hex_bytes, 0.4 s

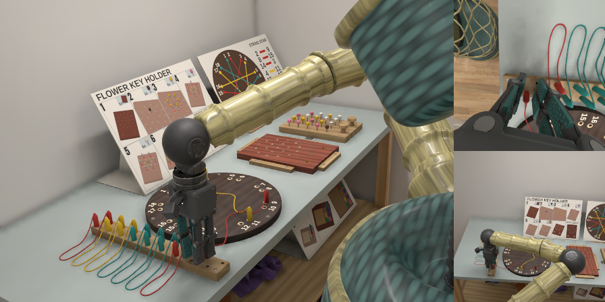R -95 568 858, 1 100 0, -70 0 72, 23. Camera 618, -3 39 92, 100 6 0

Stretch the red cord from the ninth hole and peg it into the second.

80680A8268077E5800FFF
